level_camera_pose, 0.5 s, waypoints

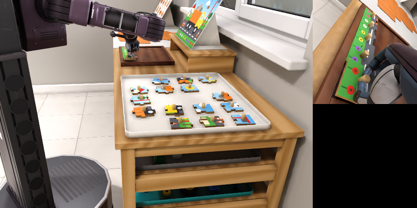R -127 381 1355, 0 100 2, 5 -2 100, 3, tips 15 27 90, 15 48 92, 6 37 54, -8 35 49, -18 35 44. Base. Camera 1161, 1 43 90, 100 -2 0
R468595589500600502505498600003t500500500i500500500m500500500r500500500l500500500 B500500500

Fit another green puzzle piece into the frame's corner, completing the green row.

R468598589500600502505498600000t501504498i501496498m500499501
